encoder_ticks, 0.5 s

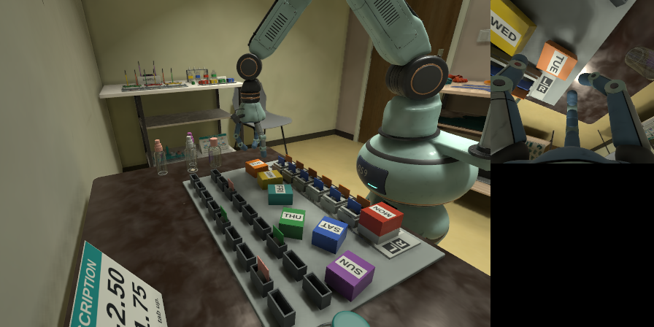R joints 14 27 109 3 38 55, 443 -118 93, 0 0 -100, 31 -95 0, 62, tips 0 -78 147, 17 10 147, -17 10 147. Torso joints 287. Base. Camera 607 656 376, -17 -90 -40, -98 19 -3
2213,2351,3286,2082,2475,2676,62,0,-78,147,17,10,147,-17,10,147,287,0,0,2048

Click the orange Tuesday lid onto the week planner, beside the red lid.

2207,2413,3292,2086,2408,2676,61,0,-78,147,17,9,147,-17,9,147,287,0,0,2048
